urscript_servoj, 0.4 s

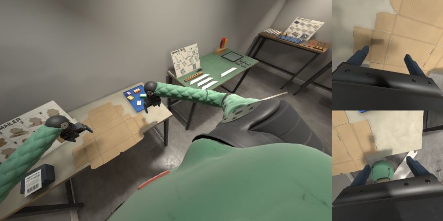R joints 25 52 -40 122 53 -98 50, 606 -291 187, 7 0 -100, -1 -100 0, 100. L joints 42 44 -60 107 53 -86 53, 721 203 146, 13 -6 -99, -1 -100 6, 100. Torso joints 932. Base. Camera 123 -47 844, 49 -37 -79, -60 -80 0
servoj([0.4318, 0.9026, -0.7059, 2.1338, 0.9163, -1.7036, 0.8806]) # right
rq_move(23) # right
servoj([0.7343, 0.7699, -1.0389, 1.8728, 0.9209, -1.4971, 0.9181]) # left
rq_move(23) # left
set_torso([0.932])
set_base([0.000, 0.000, 0.0000])

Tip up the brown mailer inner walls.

servoj([0.4951, 0.7189, -0.8059, 2.0252, 0.7806, -1.7197, 0.9165]) # right
servoj([0.5975, 0.8940, -0.9890, 1.8989, 0.8872, -1.3549, 0.8457]) # left
